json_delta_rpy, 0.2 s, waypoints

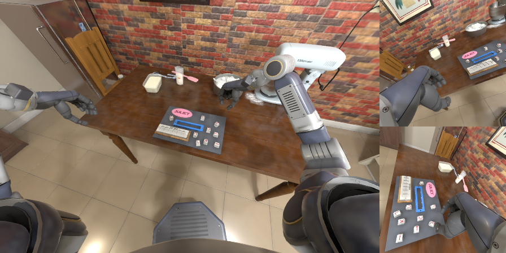R 532 -190 208, -10 14 -99, 83 56 0, 15, tips 16 23 124, 16 63 123, 6 43 73, -10 40 65, -21 39 59. L 435 340 264, -2 -24 -97, -97 24 -4, 34, tips 15 -22 124, 21 -71 126, 4 -71 125, -12 -71 122, -28 -73 109. Base. Camera 108 -4 601, 61 -4 -79, -6 -100 0

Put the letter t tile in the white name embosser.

{"right": {"position": {"x": -10.5, "y": 5.4, "z": -35.6}, "rotation": {"roll": 2.5, "pitch": 1.7, "yaw": 9.5}, "grip": 0.06, "thumb": {"thumb_x": -0.1, "thumb_y": 4.8, "thumb_z": -0.9}, "index": {"index_x": -0.3, "index_y": 1.7, "index_z": 0.2}, "middle": {"middle_x": 0.0, "middle_y": 1.0, "middle_z": 0.3}, "ring": {"ring_x": 0.0, "ring_y": 0.0, "ring_z": -0.3}, "little": {"little_x": 0.2, "little_y": 0.0, "little_z": 0.0}}, "left": {"position": {"x": -5.6, "y": 4.3, "z": -3.3}, "rotation": {"roll": -0.8, "pitch": 0.4, "yaw": -1.1}, "grip": 0.29, "thumb": {"thumb_x": 0.5, "thumb_y": -7.1, "thumb_z": -1.5}, "index": {"index_x": 0.0, "index_y": 4.9, "index_z": -1.0}, "middle": {"middle_x": 0.0, "middle_y": 2.5, "middle_z": -0.5}, "ring": {"ring_x": 0.0, "ring_y": 0.2, "ring_z": 0.0}, "little": {"little_x": 0.1, "little_y": 0.7, "little_z": 0.0}}, "base": {"forward": 0.0, "left": 0.1, "turn_left": 0.0}}
